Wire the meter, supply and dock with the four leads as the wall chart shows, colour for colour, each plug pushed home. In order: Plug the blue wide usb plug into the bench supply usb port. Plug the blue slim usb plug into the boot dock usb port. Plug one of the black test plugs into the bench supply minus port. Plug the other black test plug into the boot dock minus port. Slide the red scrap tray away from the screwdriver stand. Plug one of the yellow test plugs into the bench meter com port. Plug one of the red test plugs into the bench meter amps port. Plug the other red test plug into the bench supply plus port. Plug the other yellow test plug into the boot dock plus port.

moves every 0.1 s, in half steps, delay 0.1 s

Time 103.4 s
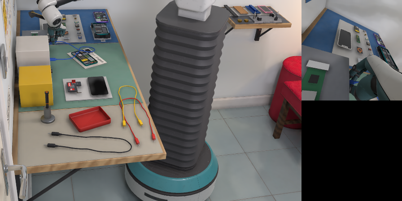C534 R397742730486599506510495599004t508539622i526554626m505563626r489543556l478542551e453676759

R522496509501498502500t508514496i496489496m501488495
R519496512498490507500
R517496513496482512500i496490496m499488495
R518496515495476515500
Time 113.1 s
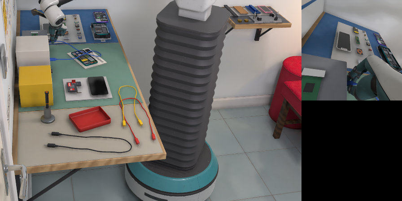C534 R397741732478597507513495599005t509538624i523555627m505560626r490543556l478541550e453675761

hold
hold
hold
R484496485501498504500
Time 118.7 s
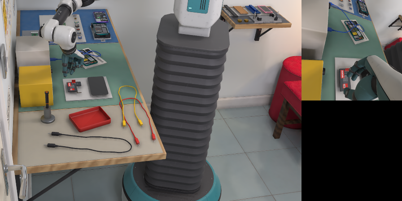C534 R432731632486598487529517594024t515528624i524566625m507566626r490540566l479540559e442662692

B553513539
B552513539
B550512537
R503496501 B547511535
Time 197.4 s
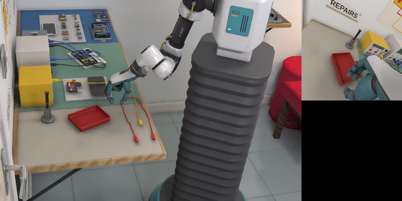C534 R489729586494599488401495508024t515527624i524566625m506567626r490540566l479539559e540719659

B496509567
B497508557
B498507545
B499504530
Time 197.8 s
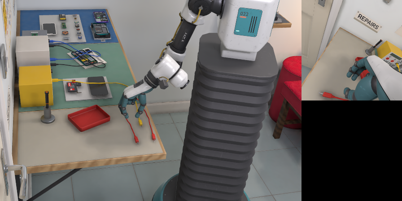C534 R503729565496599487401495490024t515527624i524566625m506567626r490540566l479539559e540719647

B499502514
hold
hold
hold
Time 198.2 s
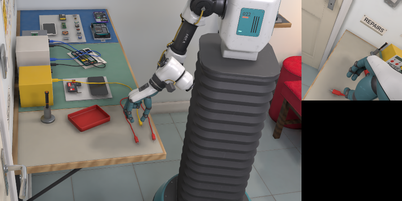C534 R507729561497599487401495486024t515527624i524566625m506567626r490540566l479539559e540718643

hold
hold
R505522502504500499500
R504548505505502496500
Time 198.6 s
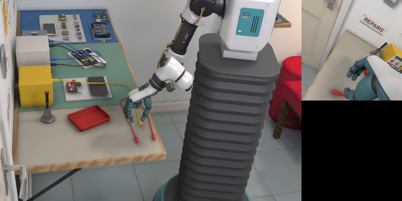C534 R507729562497599487401495486024t515527624i524566625m506567626r490540566l479539559e540719643

R504560505505502496500
R503550501
R503530501502500499500
hold
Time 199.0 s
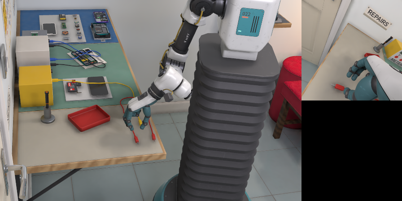C534 R507741563499599490401497487024t515527624i524566625m506567626r490540566l479539559e543719646

hold
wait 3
R499496498
hold
hold
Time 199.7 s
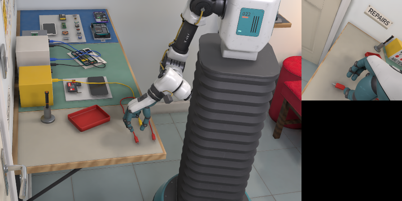C534 R507741563499599490401497487024t515527624i524566625m506567626r490540566l479539559e543719647

hold
R503518501
R503538501
R503548503
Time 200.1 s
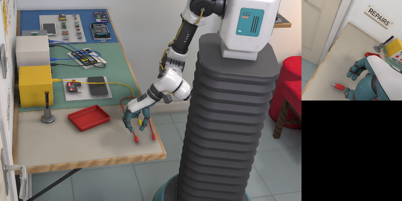C534 R507742563499599490401497487024t515527624i524566625m506567626r490540566l479539559e543719647

R503542501500498500500
R502532499
R502520499
R502508499
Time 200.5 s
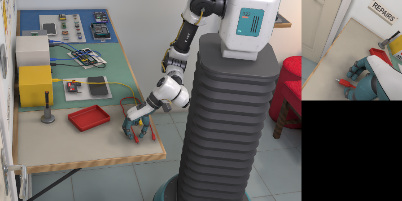C534 R507751563499600490401498486024t515527624i524566625m506567626r490540566l479539559e545719650

hold
hold
Rt500504500i500496500m500495500
hold
Ri500496500m500495500
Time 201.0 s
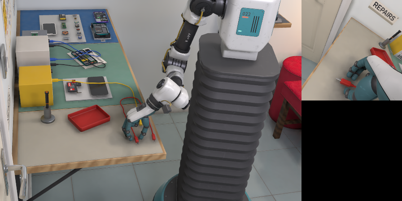C534 R507752563499599490401497486023t515528624i524565625m506566625r490540566l479539559e545719650

Rt500503500i500495500m500495500
Rt500503500m500495500
Rt500503500i500495500m500495500
Rt500503500i500495500m500495500
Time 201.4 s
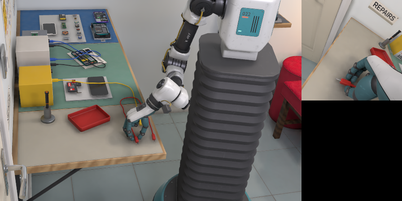C534 R507752563498599490401497486012t515532624i524559625m506560625r490540566l479539559e545719650

Rt500504500i499495500m500495500
Rt500499500i499499500m500499500
Rt501509497i498496498m500497498r500500499l500500499
R504502499t502518493i498492496m499493496r500500497l500500497
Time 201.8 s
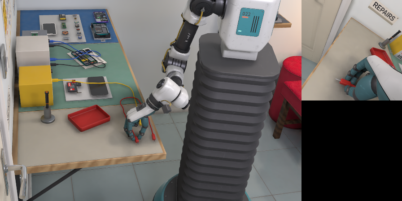C534 R507752563499599490401497486009t515533625i524556626m506556625r490540566l479539559e545719650

Rt503524490i498488495m499490495
Rt502523491r500500497l501500497
Rr500500497l501501498
Rm499490495l501501498
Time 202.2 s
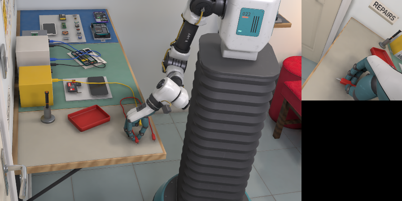C534 R507752563499599490401497486005t515536623i524556625m506556624r490540563l479539556e545719650

Ri497488495r500500497l500500498
hold
R502498499r500500497l500500498
R503486501500502500500
R501468502497506503500
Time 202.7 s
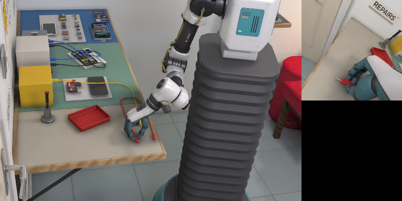C534 R507752563499599490401497486005t515536624i524556625m506556624r490540559l479540553e545719650

R496440508489518506500m500490495r500501498l500501499
R493420515484532508500
R482414526481542511500
R474420533482544515500r499502499l500501499
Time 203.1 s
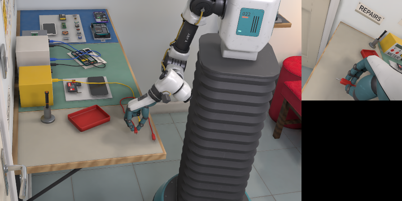C534 R506740565493598483400493502005t515536624i524556625m506555624r491541557l479541552e545719650

R470436534485540516500
R471454532488532513500
R481474519495518508500
hold
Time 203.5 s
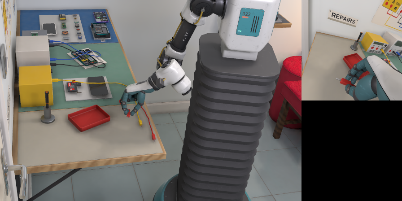C534 R499729572478595476405485527005t515536624i524556625m506555624r490542556l478542551e540717650

hold
R504498499
hold
B500499496
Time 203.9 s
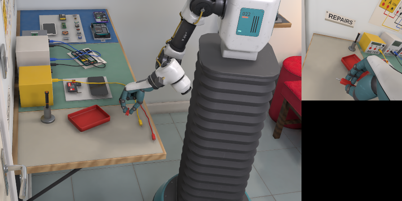C534 R498728572478595476405485528005t515536624i524556625m506555624r490542556l478542551e539717650

B499496485
B497493469
B495489454
B493486441
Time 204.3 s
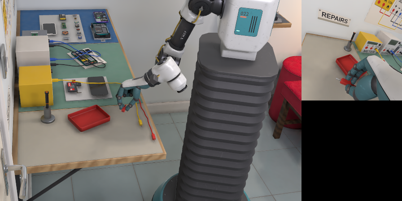C534 R493728579476595478407484534005t515536624i524556625m506555624r490542556l478542551e538717654

B492484433
B492483430
B493483430
B493485434
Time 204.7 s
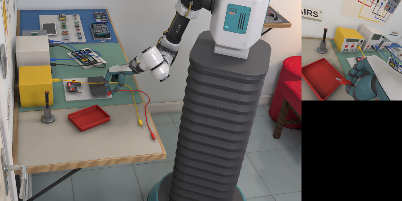C534 R478728608473595483416485551005t515536624i524556625m506555624r490542556l478542551e537717671

B494487443
B495490456
B497493472
B499497488
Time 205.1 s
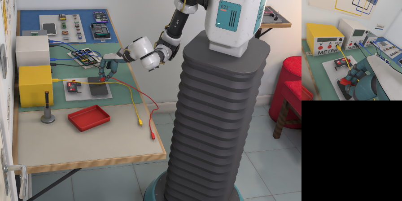C534 R471728631470595487424485564005t515536624i524556625m506555624r490542556l478542551e539717685

hold
hold
hold
hold
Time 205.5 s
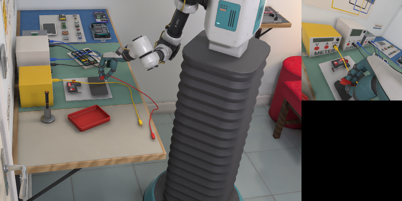C534 R471728632470595488425485564005t515536624i524556625m506555624r490542556l478542551e540717687

hold
R477504500499510503500
R449512499498522507500
R418520497496532512500
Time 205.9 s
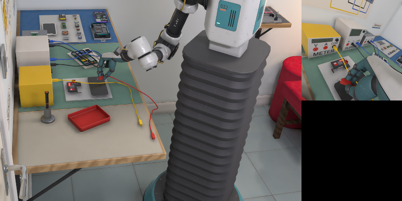C534 R468729632468594488428484568005t515536624i524556625m506555624r490542556l478542551e538717687

R401526495496538512500
R392530496493544511500
R394532496492548507500
R405532496492548503500
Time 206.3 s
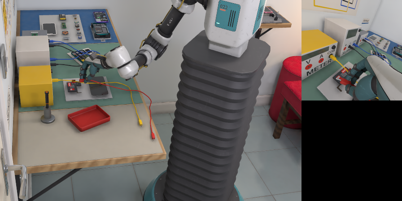C534 R447735632459591495451482585005t515536624i524556625m506555624r490542556l478542551e524714680

R416528498493544498500
R439526496494532496500
R463520496497518497500
R483512495499508498500
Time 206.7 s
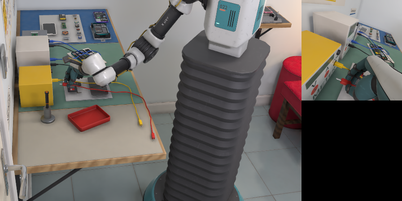C534 R432742632461592502475487596005t515536624i524556625m506555624r490542556l478542551e513711665

hold
R502496499
hold
hold
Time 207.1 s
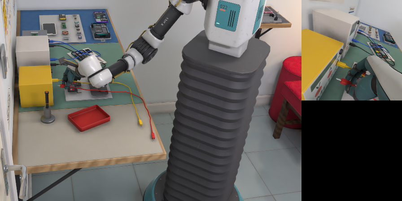C534 R430743632461592503477487596005t515536624i524556625m506555624r490542556l478542551e511710662

hold
hold
R503496501
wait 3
R496494499507506491500
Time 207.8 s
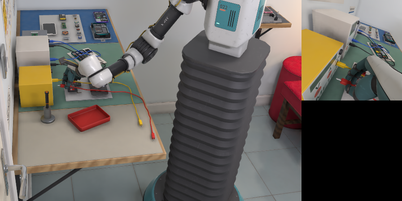C534 R430743632461592503477487596005t515536624i524556625m506555624r490542556l478542551e511710662

R490494495513514483500
R487492492515518478500
R488492490517518477500
R488490490517518477500
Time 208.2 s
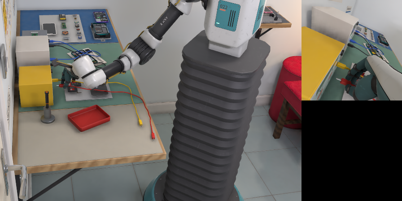C534 R429742632470595512483482597005t515536624i524556625m506555624r490542556l478542551e508707654

R488490491515516478500
R490490495510512486500
R493494498
R496496499500500500500
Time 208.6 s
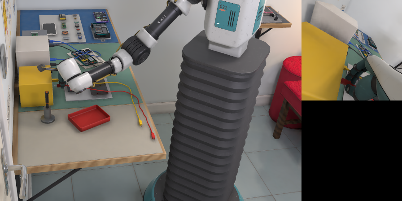C534 R426741630487596524490474596005t515536624i524556625m506555624r490542556l478542551e502699640

R496496499
R493496498
R493496498
R495496498
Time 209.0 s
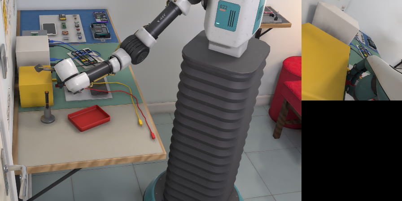C534 R425741630487596524490474596005t515536624i524556625m506555624r490542556l478542551e501698638

R497496497
hold
hold
hold
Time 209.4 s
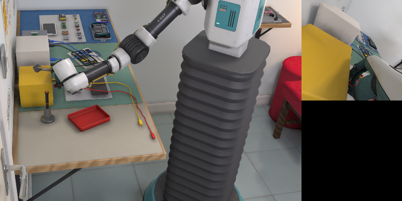C534 R424741630487596524490474596005t515536624i524556625m506555624r490542556l478542551e501697636

R497496497
R494496496
R492496495
R491496493
R489496493
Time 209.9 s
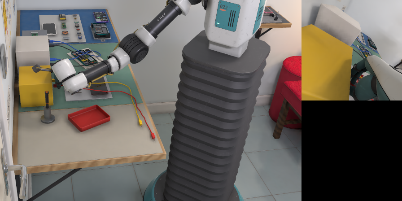C534 R423741629487596525490474596005t515536623i524556625m506555624r490542556l478542551e500695635

R487496492
R487496492
R488496491
R488496491
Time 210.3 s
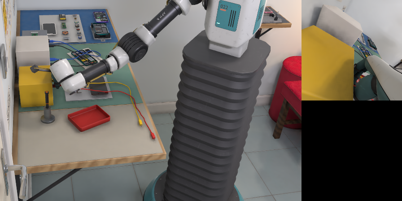C534 R422741629488596525490474596005t514536623i524556625m506556624r490542556l478542551e499693633

hold
hold
R495496493
R501496497
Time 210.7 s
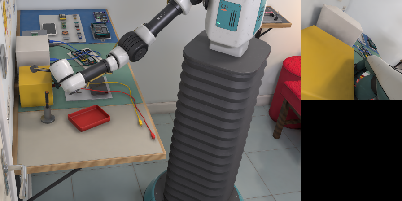C534 R422741629488596525491474596005t514536623i524557625m506556624r490542556l478542551e499692632

R506496500
R510496503
R511496502
R509496501
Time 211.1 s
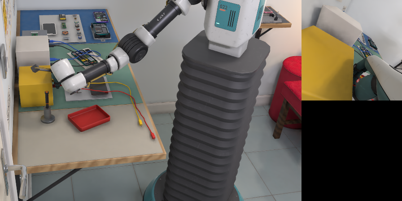C534 R422741629487596524490474596005t515536623i524557625m506556624r490542556l478542551e500695635

hold
hold
R504496501r500501500
R502496499t501515495i498492497m499495497r500500502l500499501
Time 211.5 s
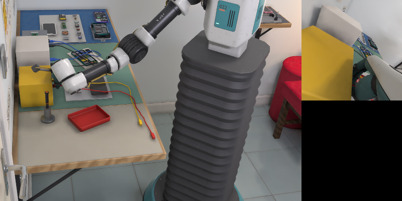C534 R422741629486596524490474596005t515536624i524556625m506556624r490542556l478542551e500696635

Rt500502499i499502499m500504500r500498506l500499503
R503496501t500493501i500509500m500510501r500498505l501497506
Rt500491501i500509500m500510501r500498507l501498507
R505494502t500490501i500508500
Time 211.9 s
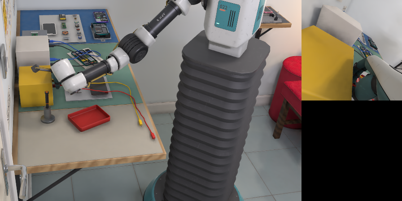C534 R422741629487596524490474596014t515533624i523562625m506562625r490541561l478539555e500695635

R509488501501492504500t500496500i500503500r500500504
R512480498503484508500
R518472496503474509500i500499500
R524466491502466512500m500499500
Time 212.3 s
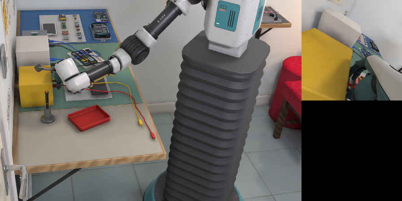C534 R423739629482595524484473595025t515527624i523567625m506567625r490540566l479539559e502698638

R536466489502458512500
R548470487502454510500
R565474487499454504500
R580478486499454498500
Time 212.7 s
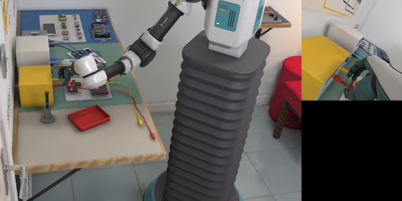C534 R430733626469593518459470586024t515527624i523566625m506566625r490540566l479539559e509708651

R593480488499452492500
R602482487498450488500
R607484485494448483500
R608488482493446479500
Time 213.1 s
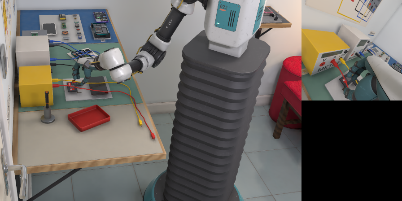C534 R449730623471595506431474568024t515527624i523566625m506566625r490540566l479539559e522715664

R604492477492446477500
R599496475492448477500
R587498475493454481500
R568498482495462485500
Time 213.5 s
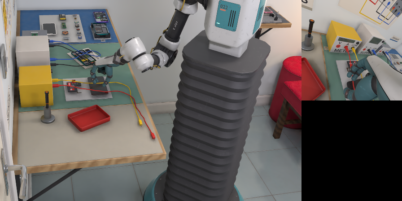C534 R470729619485599493409489539024t515527624i523566625m506566625r490540566l479539559e535719673

R540498488497476491500
hold
hold
hold
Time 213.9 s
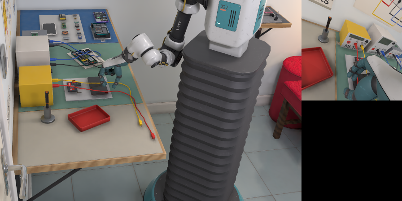C534 R477729617492599489403495526024t515527624i523566625m506566625r490540566l479539559e542720676

hold
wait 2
R503498497
hold
hold
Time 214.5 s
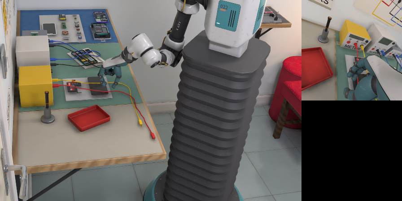C534 R477729617492599489404495526024t515527624i523566625m506566625r490540566l479539559e543720676

R501498497
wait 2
B501504502
B502514509
B505529519
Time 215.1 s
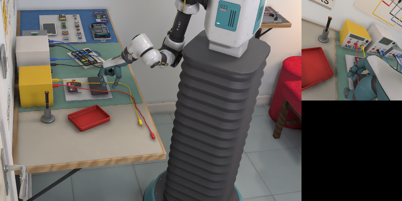C534 R477729616492599489403495526024t515527624i523566625m506566625r490540566l479539559e543720675

B507542528
B508553535
B509558538
B509559539
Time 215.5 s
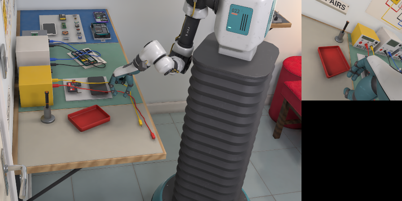C534 R493729598493599489402495518024t515527624i523566625m506566625r490540566l479539559e556721660

B508556537
B507547531
B505535523
B503519513
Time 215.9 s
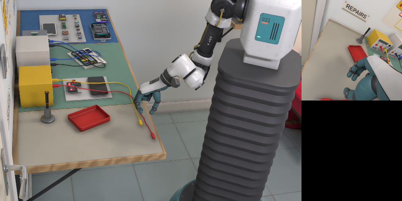C534 R518729573494599488400495508024t515527624i523566625m506566625r490540566l479539559e571720643

hold
hold
hold
hold
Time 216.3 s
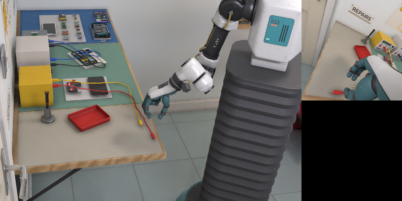C534 R523729568494599488400495506024t515527624i523566625m506566625r490540566l479539559e574720640

hold
hold
hold
hold
